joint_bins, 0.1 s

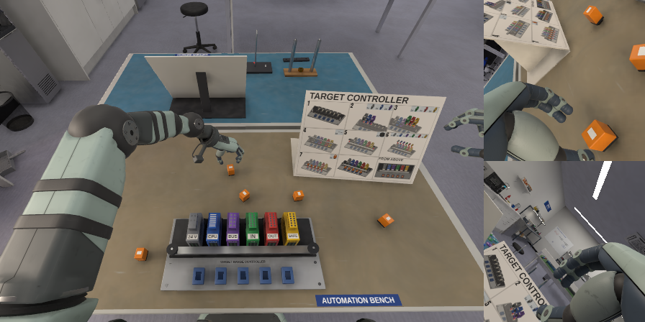R joints 170 30 -67 117 -78 -8 -59, 422 -422 1182, 61 22 -76, 71 26 65, 32, tips 13 17 105, 20 61 105, 5 62 105, -8 34 55. L joints 106 0 7 62 -34 -29 -57, 585 40 895, 1 -1 -100, -20 98 -1, 44, tips 12 -11 104, 19 -67 105, 5 -68 105, -8 -34 55. Torso joints 767. Base. Head 0 53. Camera 129 -2 1493, 61 0 -80, 0 -100 0

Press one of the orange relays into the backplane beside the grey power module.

128 128 128 128 128 128 128 103 128 128 128 128 128 128 128 128 128 128 128 128 128 128 128 128 128 128 128 139 128 128 128 128 128 128 128 128 128 128 128 128 128 128 128 128 128 128
